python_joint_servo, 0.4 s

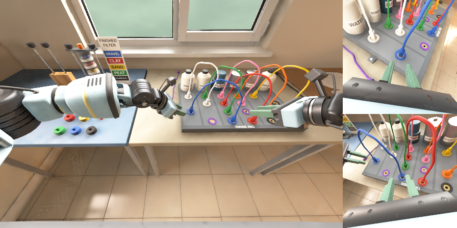R joints 132 85 -94 134 -108 50 30, 498 -298 150, 65 33 -68, 46 -89 0, 30. L joints 121 26 -97 97 -101 36 8, 581 -43 65, 30 -66 -69, -92 -40 -2, 30. Torso joints 297. Base. Head 0 48. Camera 226 0 436, 67 0 -74, 0 -100 0
right.servo_j([2.298, 1.484, -1.635, 2.345, -1.888, 0.867, 0.521])
right.gripper.move(0.030)
left.servo_j([2.112, 0.458, -1.690, 1.694, -1.758, 0.630, 0.138])
left.gripper.move(0.030)
torso.move(0.297)
base.move(0.000, 0.000, 0.000)
head.move(0.001, 0.837)

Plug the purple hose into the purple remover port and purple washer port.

right.servo_j([2.441, 1.503, -1.436, 2.291, -1.529, 1.116, 0.340])
left.servo_j([2.142, 0.539, -1.693, 1.783, -1.740, 0.673, 0.144])
head.move(0.002, 0.835)
